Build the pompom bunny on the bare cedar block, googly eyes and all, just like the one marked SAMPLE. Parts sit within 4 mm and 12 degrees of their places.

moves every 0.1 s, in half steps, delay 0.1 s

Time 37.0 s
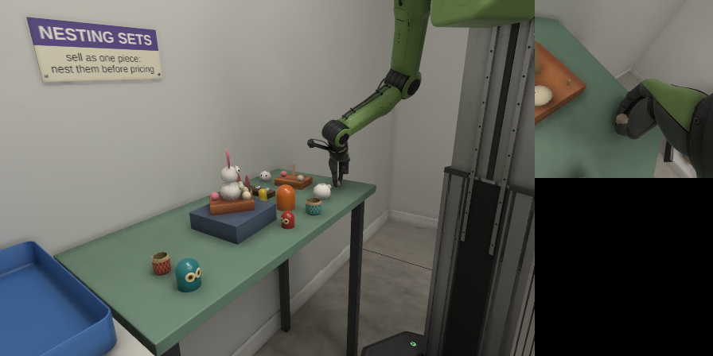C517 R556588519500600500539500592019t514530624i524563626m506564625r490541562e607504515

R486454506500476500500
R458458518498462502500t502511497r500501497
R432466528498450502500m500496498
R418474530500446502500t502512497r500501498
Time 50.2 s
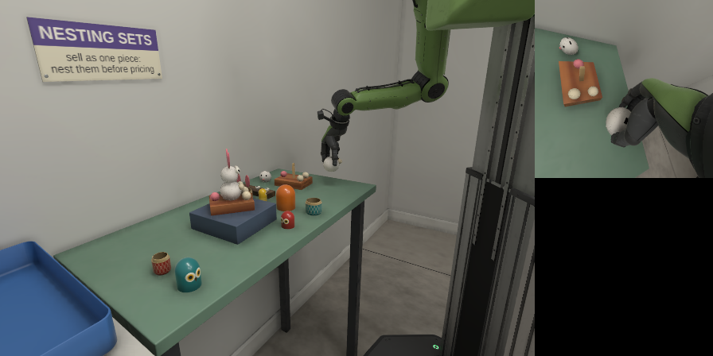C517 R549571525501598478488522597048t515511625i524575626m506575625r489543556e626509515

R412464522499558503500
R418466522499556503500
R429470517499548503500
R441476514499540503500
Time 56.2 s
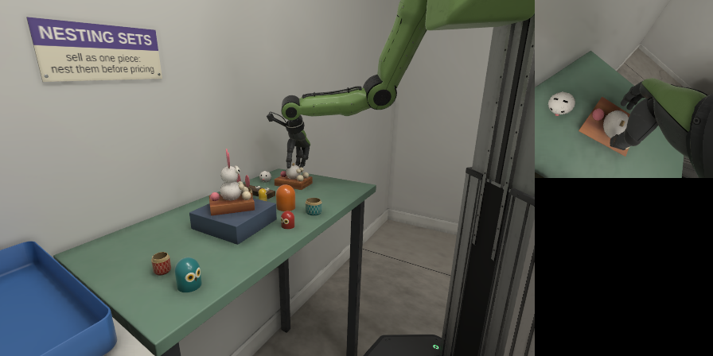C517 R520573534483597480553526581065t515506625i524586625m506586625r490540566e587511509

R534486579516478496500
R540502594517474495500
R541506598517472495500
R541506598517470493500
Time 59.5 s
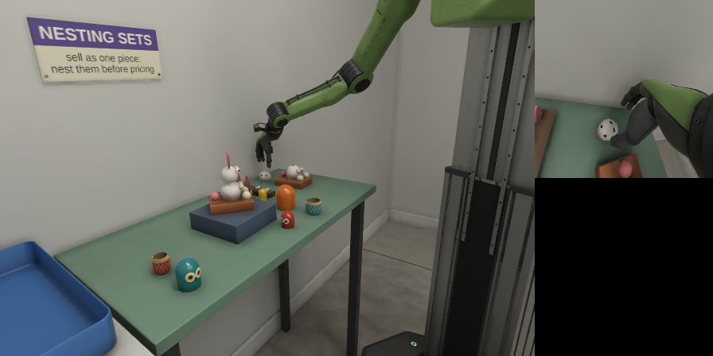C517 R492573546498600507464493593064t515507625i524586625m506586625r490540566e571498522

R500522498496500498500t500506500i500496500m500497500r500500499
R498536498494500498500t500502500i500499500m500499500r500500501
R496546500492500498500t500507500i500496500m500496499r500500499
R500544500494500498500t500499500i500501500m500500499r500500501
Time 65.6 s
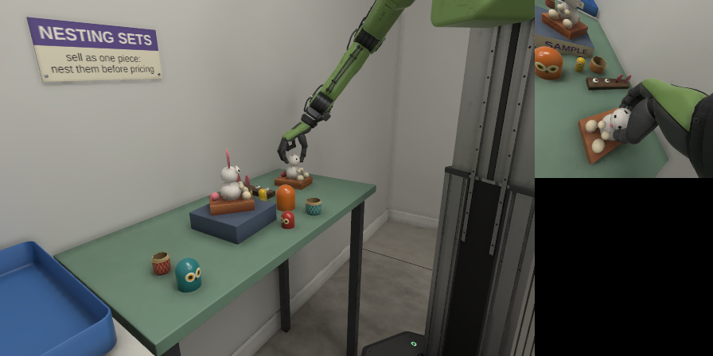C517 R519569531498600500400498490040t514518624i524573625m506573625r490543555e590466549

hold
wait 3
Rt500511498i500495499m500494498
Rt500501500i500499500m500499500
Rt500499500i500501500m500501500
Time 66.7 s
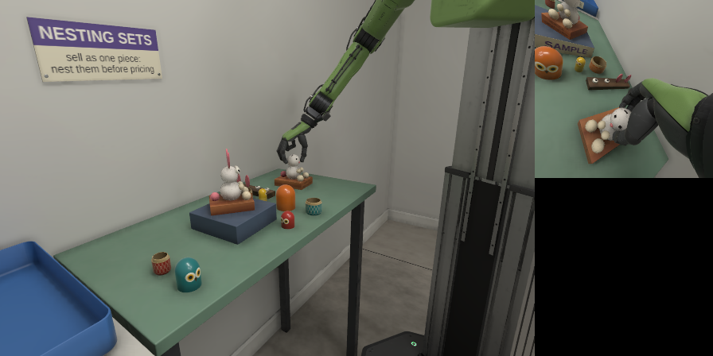C517 R519569531498600500400498490047t514515624i524577625m506577626r490543555e589466549

Rr500499506
Rt501499500r500499505
Rr500499505
R500494500r500499504
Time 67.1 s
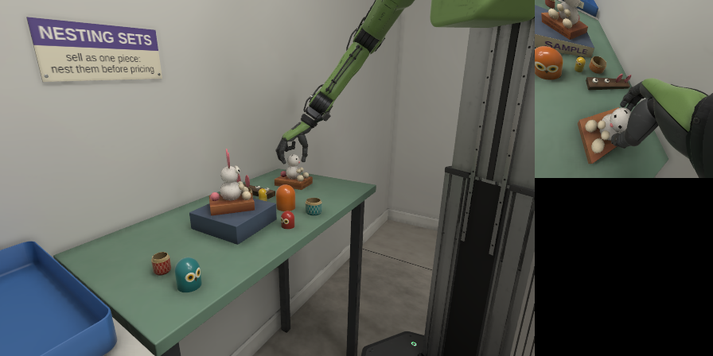C517 R519569531498600500400498490057t515510624i524583625m506583626r490541562e589466549

R498486500500500496500
R496474500502500492500r500500502
R494462500506502486500
R488456488514504488500
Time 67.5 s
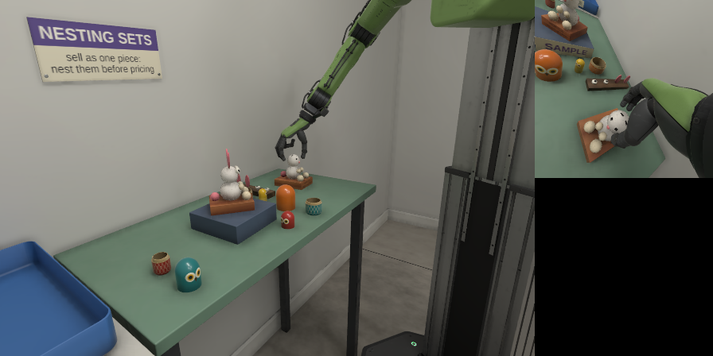C517 R518565531503600501400503490058t515510624i524583625m506583626r490540566e585461550

R476452470524506498500
R467444461530510510500
R465434455532510518500
R469434456526510520500
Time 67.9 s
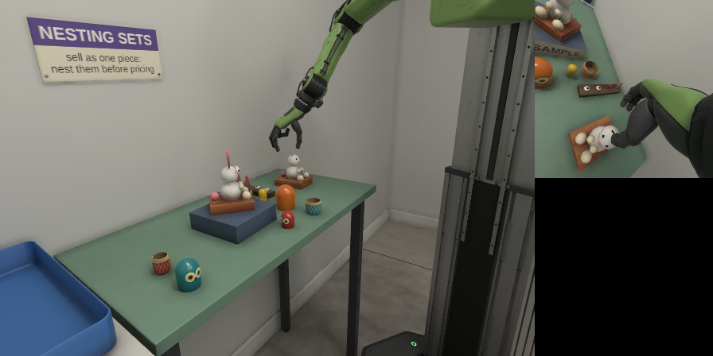C517 R512553525502598519400503497058t515510624i524583625m506583626r490540566e573450551

R473444462518510516500
R476458470512508512500
R480472478508506508500
R488484486
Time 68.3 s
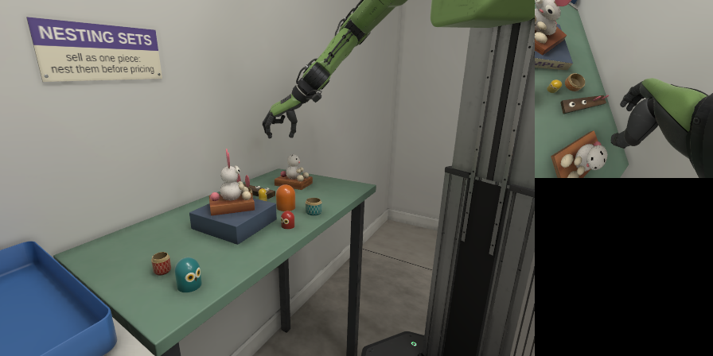C517 R507542518494595532400492504058t515510624i524583625m506583626r490540566e577459550

R494494492
R498498498500500500500
R498500500
hold
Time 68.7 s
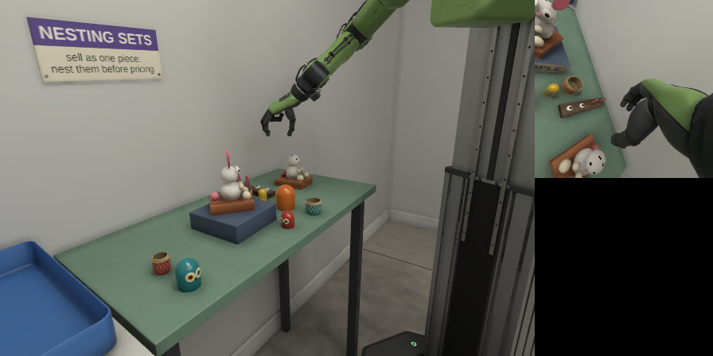C517 R506541517493594533401491504058t515510624i524583625m506583626r490540566e579463549

hold
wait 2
Rt500498501i499503501m500496499
Rt500492501i497510501m499479490
Rt500484500i495514500m499465471
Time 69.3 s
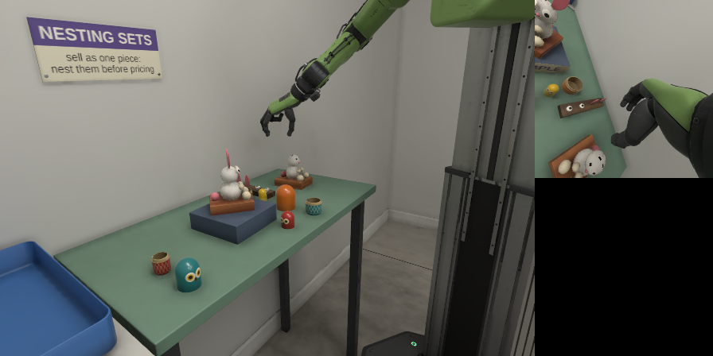C517 R505541517493594533401491505058t515510624i524584625m506582625r490540566e579463549

Rt500481498i494518498m500468456
Rt500486498i494513498
Rm501495482
Rm501498493
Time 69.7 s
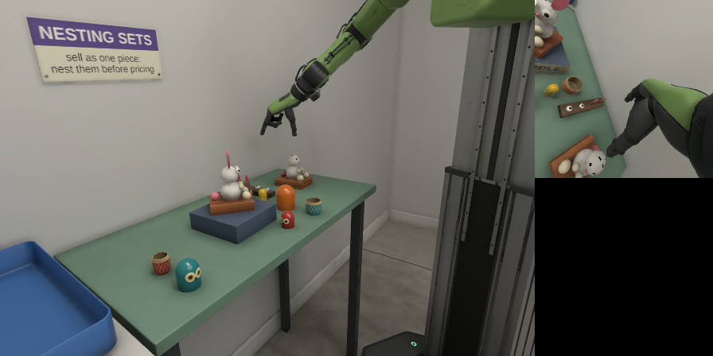C517 R505541517493594533401491504069t515490624i517604624m505544583r490540566e579463549

Rm500500495
hold
R500506500e500506500
R500518500e500518500
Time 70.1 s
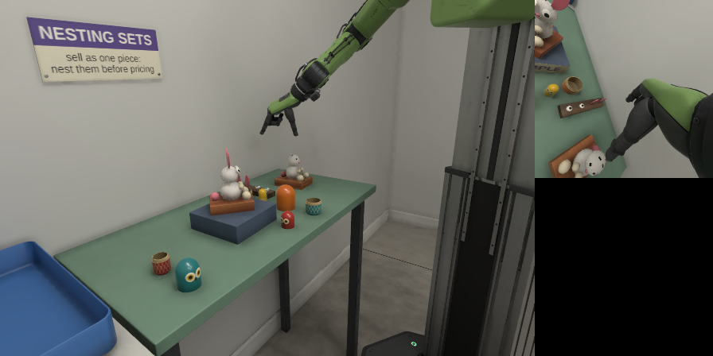C517 R505541517493594533401491504070t515488623i515604624m506543575r490540566e579463549

R500532498e500532500
R500544498e504548498
R500552500e512562494
R500548500e508554496
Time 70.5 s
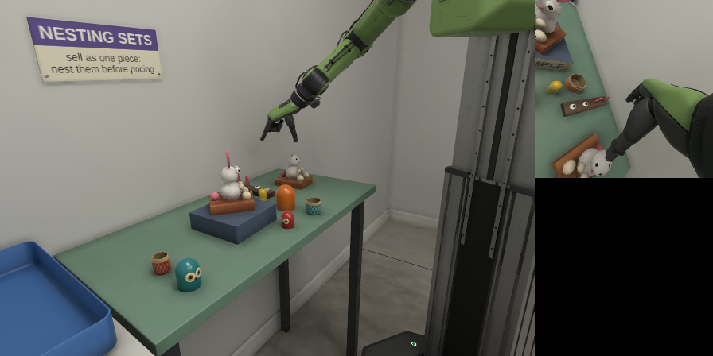C517 R505547517493594533401491504071t515488623i515604624m506544575r490540566e580471548

R502544500e502546498
R500540500e498540500
R500540500e498538500
R500542500e500542500
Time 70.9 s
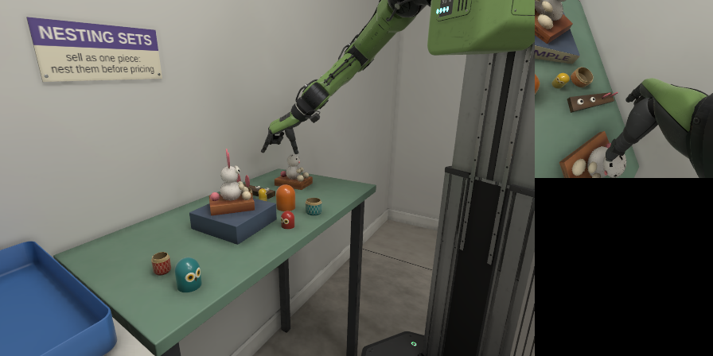C517 R505558517493594533400491505071t515488623i515604624m506544575r490540566e581482548

R500542498e502544500
R500540498e500540500
R500540500e500540500
R502540500e500538500
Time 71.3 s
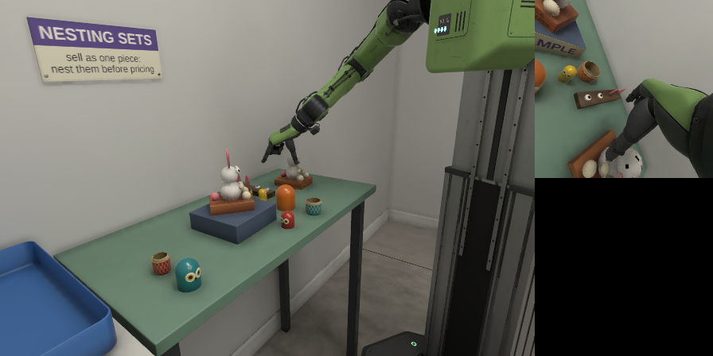C517 R505567517493594533400491505071t515488623i515604624m506544575r490540566e581491548

R500532500e492526504
R500520500e484508508
Re490498504
R502500498500500500500
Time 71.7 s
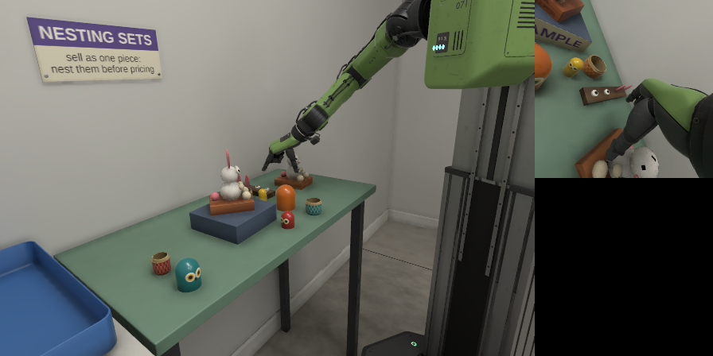C517 R505574517493594533401491505071t515488623i515604624m506544575r490540566e579497549

hold
hold
hold
Rt500506501i500493501
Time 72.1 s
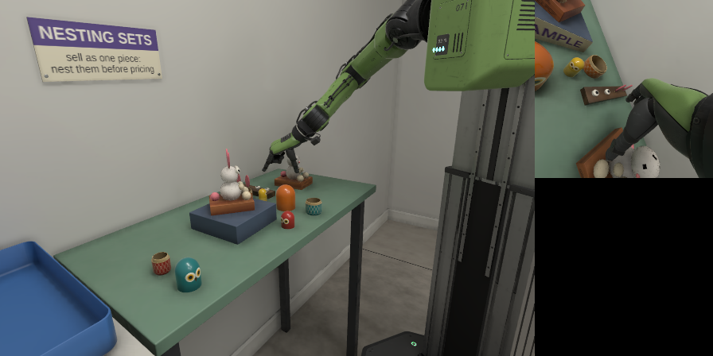C517 R505574517493594533401491505071t515488623i515604624m506544575r490540566e579496549

Rt500511501i500488501
Rt500513501i500489500
R500500500t500511497i500494498
Rt500511491i500492488
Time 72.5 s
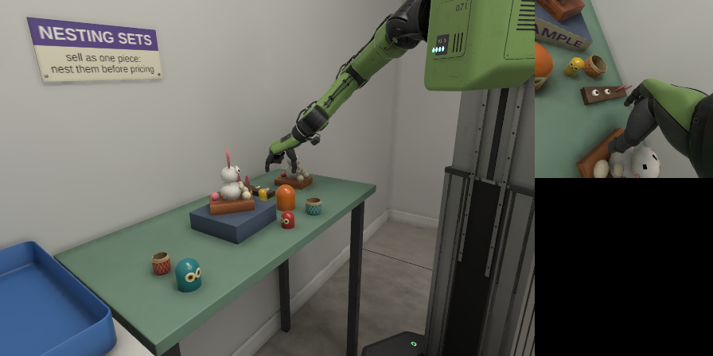C517 R505574517493594533401491505052t515500624i515590626m506544575r490540566e579496549

Rt501513483i501488482
Rt501510486i501490485
Rt501511491i501491493
Rt501511497i501490499
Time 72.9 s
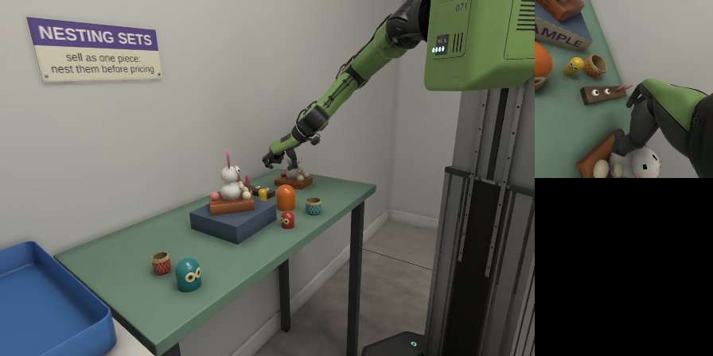C517 R505574517493594533401491505030t516515608i516577608m506544575r490540566e579496549

Rt501510499
Rt501508499i501494499
Rt499497499i500498499
Rt499498499i500496498m500500498r500500498
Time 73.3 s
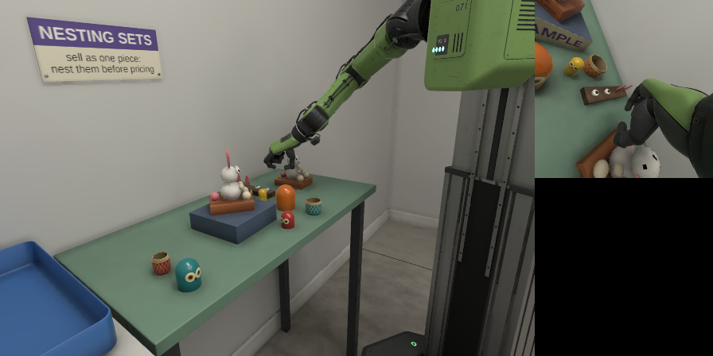C517 R505574517493594533401491505013t518527607i517568608m506543574r490540566e579496549

Rt500499500i500498500m501500500r500499500
Rt500503500
Rt501504500m500500501r500500501
Rt500503499i500497499r500501500
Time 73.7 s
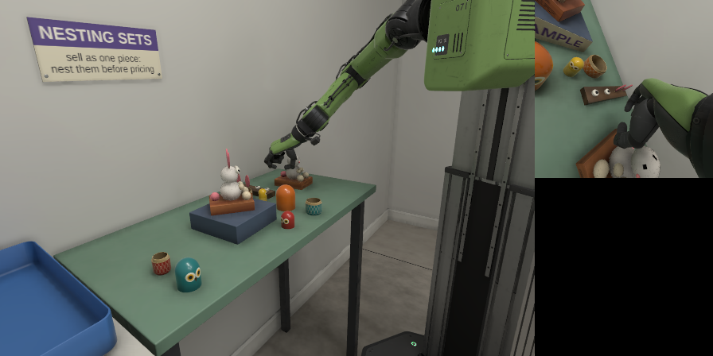C517 R505574517493594533401491505013t517526606i517566607m507543574r490540566e579496549

Rt500501500i500500501
R498502498t500501500i500498500
R494504494498504502500t500500501i500501501
R484508488496508504500i500501500
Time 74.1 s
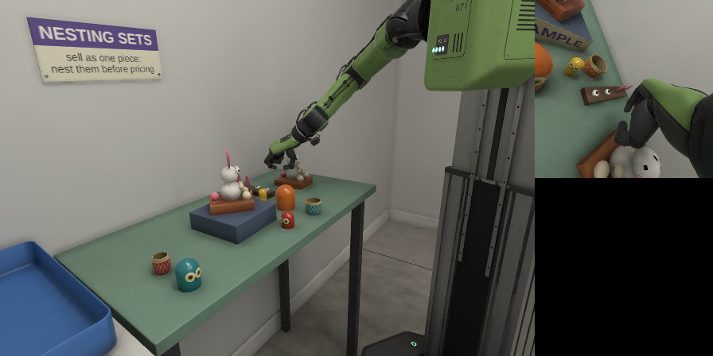C517 R505574517493594533401491505010t517528606i518564608m506543574r490541566e579497549

R470514480496512504500
R462520471496514500500
R459524459496512496500
R461526457496508494500
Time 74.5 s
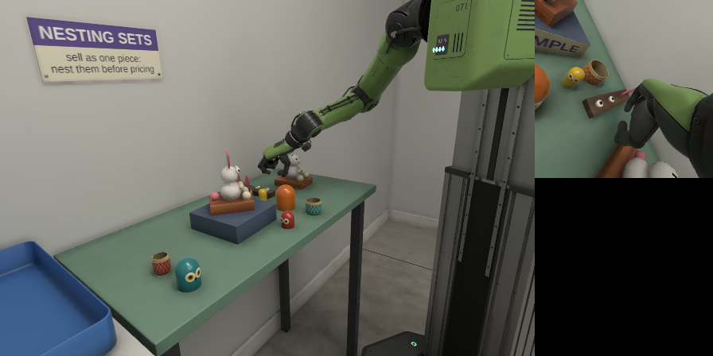C517 R499578511495595530402490515011t517528607i518566608m506543574r490541566e584516539

R469524464496504494500
R480522476496502494500
R492520488
R498514496498498498500
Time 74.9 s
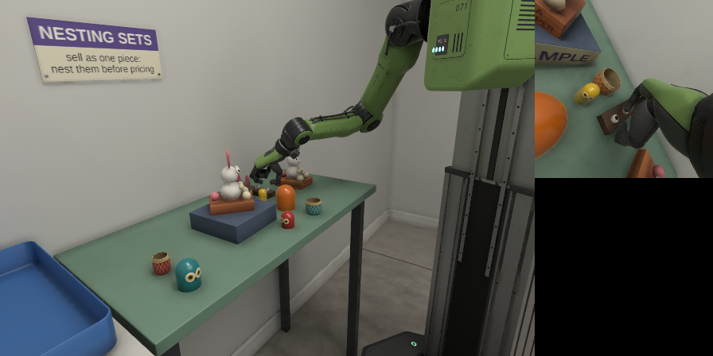C517 R493584504501596527402496518011t517528607i518566608m506543574r490541566e582532524

R500506500500498500500
hold
hold
R502506500
R502514502498500500500
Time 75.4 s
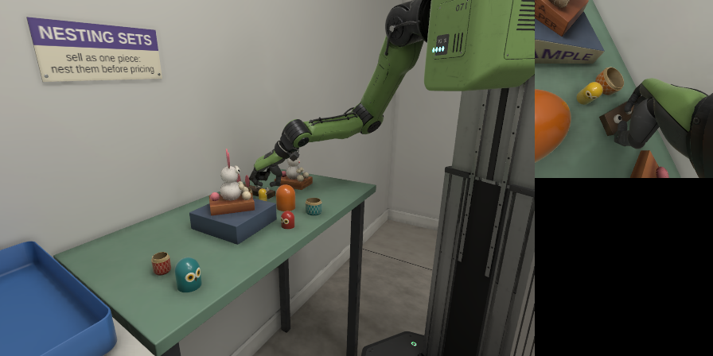C517 R493585504501596527402496517011t517528607i518566608m506543574r490541566e582533523

R502518502498498500500
R500518500
R500516500500498498500
R500510500
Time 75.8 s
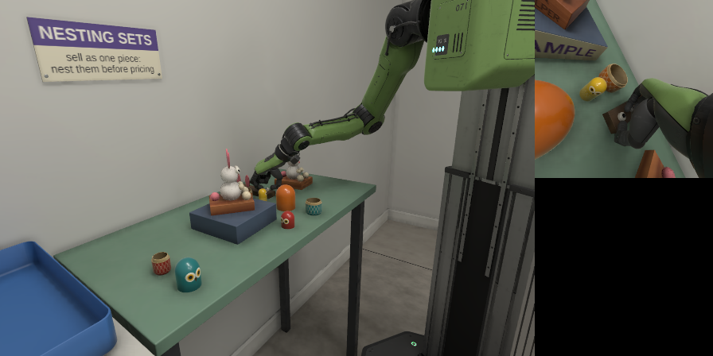C517 R493589504501597526401496516011t517528607i518566608m506543574r490541566e583534522

R500506500
R500504500
hold
Rt501500500
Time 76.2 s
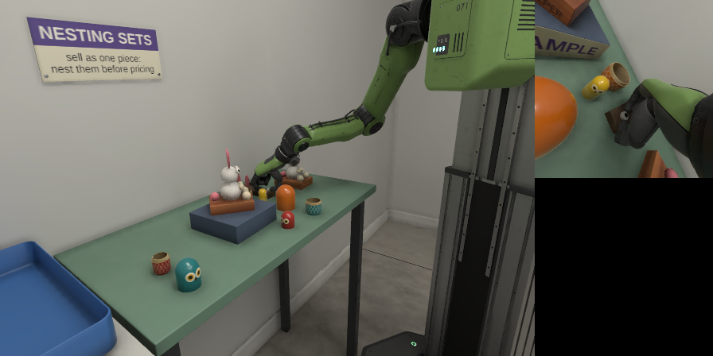C517 R493590504501597526401497515011t517528606i518566608m506543574r490541566e583534522

Rt501504500i500496500
Rt501505500
Ri501495500
Ri500496500
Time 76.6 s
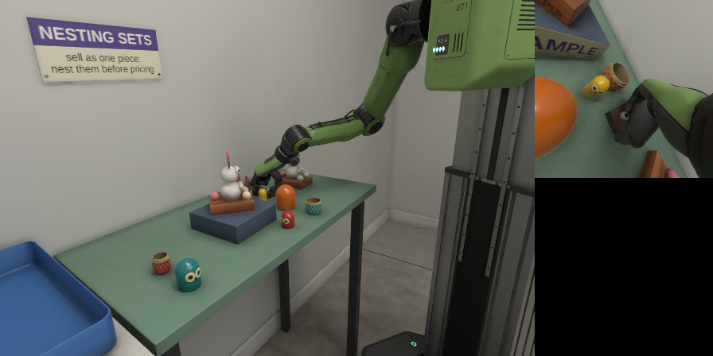C517 R493590504501597526401497515007t517531606i518563607m506543574r490541566e583534522

Ri500496500
Rt500497500i500500501
Rt500500499i500498499m500500499r500500499
Rt501504498i501495498m500500497r500500497
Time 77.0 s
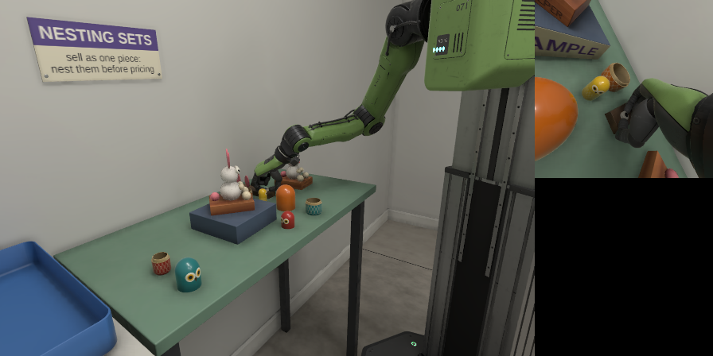C517 R493590504501597526401497515004t517532606i518560607m506543574r490541566e583534522

R502500502t501506497i501494497
R502490500500502500500t501505498m500500497r500500497
R500476498500504502500t500506498i501493498m500500497r500500497
R502460490498508504500m500500497
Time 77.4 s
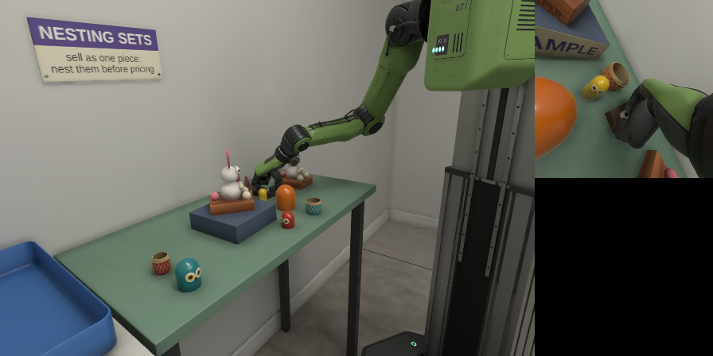C517 R493589504501597526401497516003t518533605i518559606m506543571r490541563e583534522

R506450476492516506500t500507498m500500497r500500497
R513452450476530510500i501493497m500500497
R519458428462544513500t501507497m500500497r500501497
R523464418454548511500
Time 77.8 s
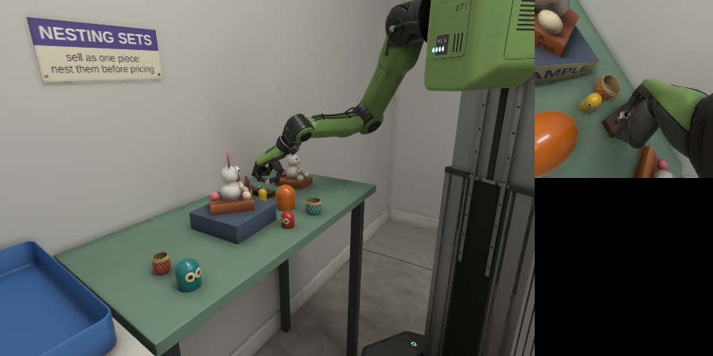C517 R495580498499599517405494530002t517534606i518558607m506543567r490541559e582534522

R525468414452550511500m500501498r500501498
R525472416450550509500
R523474418450548507500
R523474416450548505500m500501498r500501499
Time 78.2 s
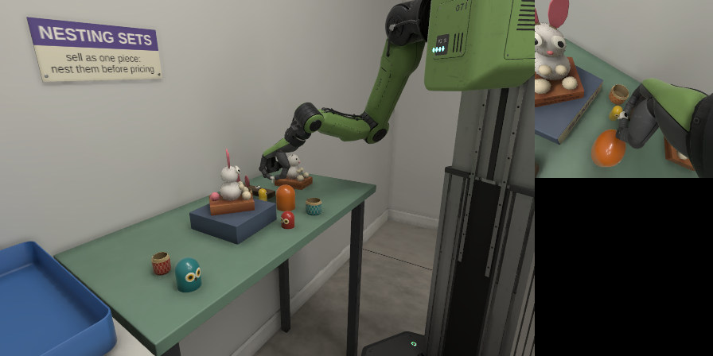C517 R499572479491598483423504563003t518534606i518558607m506544564r490542557e584541512

R525474416448548501500
R525476418448548499500
R523476418448548497500
R523476418450546493500
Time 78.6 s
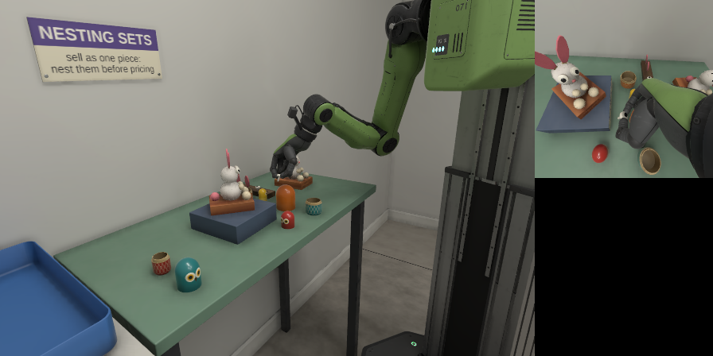C517 R504566460476585453450531581003t518534606i518558607m506545562r490543556e587548497

R523476422452544491500
R519480430458538489500
R517484442466532489500
R511488458474522492500
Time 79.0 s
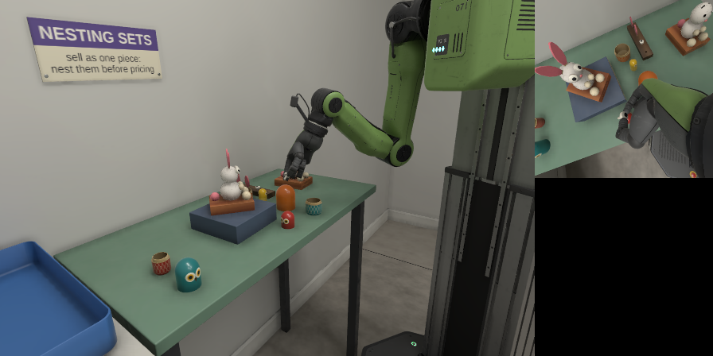C517 R508560443462566436479562576003t518534606i518558607m506545562r490543556e590552479

R508492472484514494500
R504496486492506496500
hold
hold
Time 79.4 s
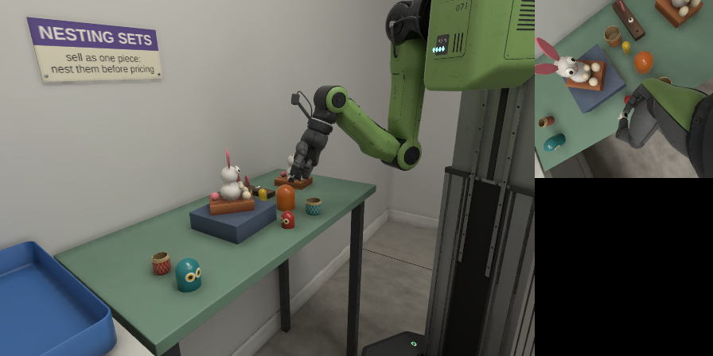C517 R510558436457559432492573568003t518534606i518558607m506545562r490543556e591553471

hold
B500500497
B500500490
B500500478
B500500467
